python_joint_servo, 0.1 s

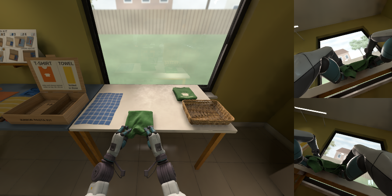R joints 15 0 -14 112 -26 13 31, 649 1 22, 89 37 -27, 30 -1 95, 3, tips 22 42 155, 30 67 156, 6 64 156. L joints 14 4 -1 113 -49 20 64, 651 124 17, 87 -39 -29, -32 0 -95, 3, tips 22 -42 154, 30 -64 155, 6 -66 156. Torso joints 413. Base. Head 0 35. Camera 233 0 582, 82 0 -57, 0 -100 0
right.servo_j([0.264, -0.009, -0.239, 1.954, -0.456, 0.235, 0.542])
right.gripper.move(0.003)
right.move_thumb(0.022, 0.042, 0.155)
right.move_index(0.030, 0.067, 0.156)
right.move_middle(0.006, 0.064, 0.156)
left.servo_j([0.242, 0.068, -0.013, 1.979, -0.859, 0.349, 1.125])
left.gripper.move(0.003)
left.move_thumb(0.022, -0.042, 0.154)
left.move_index(0.030, -0.064, 0.155)
left.move_middle(0.006, -0.066, 0.156)
torso.move(0.413)
base.move(0.000, 0.000, 0.000)
head.move(0.000, 0.609)

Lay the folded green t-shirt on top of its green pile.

right.servo_j([0.254, -0.005, -0.244, 1.974, -0.456, 0.224, 0.543])
right.gripper.move(0.000)
right.move_thumb(0.023, 0.066, 0.147)
right.move_index(0.029, 0.053, 0.150)
right.move_middle(0.006, 0.056, 0.152)
left.servo_j([0.233, 0.076, -0.017, 1.997, -0.859, 0.336, 1.131])
left.gripper.move(0.000)
left.move_thumb(0.024, -0.073, 0.142)
left.move_index(0.028, -0.044, 0.147)
left.move_middle(0.006, -0.056, 0.150)
